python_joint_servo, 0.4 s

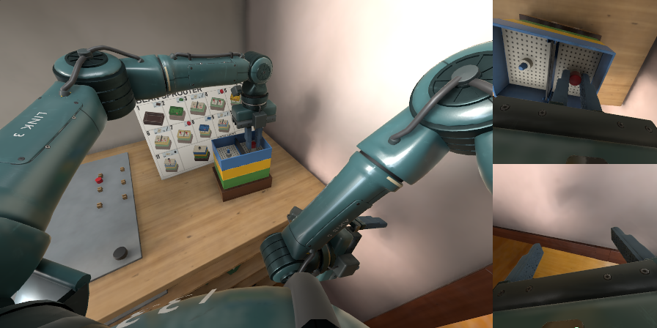R joints 108 -13 -139 118 -92 106 -101, 352 -170 93, 48 -82 -33, 38 -15 91, 110. L joints 101 21 -103 68 103 -86 82, 565 124 153, -1 0 -100, 60 -80 -1, 18. Torso joints 353. Base. Camera 110 22 488, 72 19 -67, 26 -97 0
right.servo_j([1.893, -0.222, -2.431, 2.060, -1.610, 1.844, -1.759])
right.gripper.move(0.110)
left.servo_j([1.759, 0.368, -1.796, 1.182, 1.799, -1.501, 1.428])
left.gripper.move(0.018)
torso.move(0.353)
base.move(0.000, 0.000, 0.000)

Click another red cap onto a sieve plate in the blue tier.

left.servo_j([1.758, 0.369, -1.796, 1.186, 1.797, -1.500, 1.430])
left.gripper.move(0.029)
